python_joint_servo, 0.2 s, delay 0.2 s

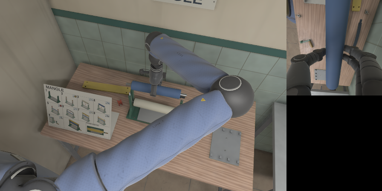R joints 104 44 -117 102 -71 6 140, 766 -308 1090, -1 0 -100, 99 11 -1, 45, tips 0 -34 176, 15 33 178, -15 34 178. Torso joints 899. Base. Camera 105 -502 2125, 49 20 -85, 34 -94 -2
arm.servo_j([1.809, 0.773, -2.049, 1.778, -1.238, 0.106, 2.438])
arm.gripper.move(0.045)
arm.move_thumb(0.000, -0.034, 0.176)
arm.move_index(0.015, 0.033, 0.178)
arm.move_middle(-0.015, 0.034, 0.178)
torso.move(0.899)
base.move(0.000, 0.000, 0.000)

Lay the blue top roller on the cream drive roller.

arm.servo_j([1.766, 0.771, -2.064, 1.766, -1.192, 0.069, 2.491])
arm.gripper.move(0.030)
arm.move_thumb(0.000, -0.002, 0.164)
arm.move_index(0.015, 0.009, 0.170)
arm.move_middle(-0.015, 0.008, 0.170)
